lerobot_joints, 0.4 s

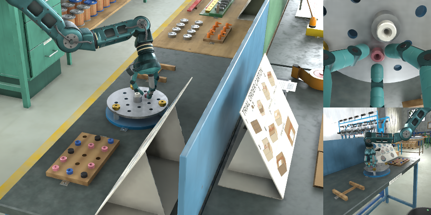R joints 2 31 65 -40 -97 -92, 546 -87 70, 0 0 -100, 8 100 0, 25, tips 0 -21 152, 18 10 152, -18 10 152. Torso joints 794. Base. Camera -131 -1537 940, 39 77 -50, 89 -45 1
{"j1.pos": 2.0, "j2.pos": 31.5, "j3.pos": 65.2, "j4.pos": -40.3, "j5.pos": -96.8, "j6.pos": -92.1, "grip.pos": 17, "thumb_x.pos": 0.0, "thumb_y.pos": -20.9, "thumb_z.pos": 152.0, "index_x.pos": 18.0, "index_y.pos": 10.4, "index_z.pos": 151.6, "middle_x.pos": -18.1, "middle_y.pos": 10.5, "middle_z.pos": 152.2, "t1.pos": 794.2, "forward.pos": 0.0, "left.pos": 0.0, "turn_left.pos": 0.0}

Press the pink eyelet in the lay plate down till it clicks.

{"j1.pos": 2.0, "j2.pos": 31.4, "j3.pos": 65.9, "j4.pos": -40.3, "j5.pos": -97.3, "j6.pos": -92.5, "grip.pos": 19, "thumb_x.pos": 0.0, "thumb_y.pos": -22.6, "thumb_z.pos": 152.0, "index_x.pos": 18.8, "index_y.pos": 11.1, "index_z.pos": 151.9, "middle_x.pos": -19.8, "middle_y.pos": 11.3, "middle_z.pos": 152.2, "t1.pos": 794.2, "forward.pos": 0.0, "left.pos": 0.0, "turn_left.pos": 0.0}
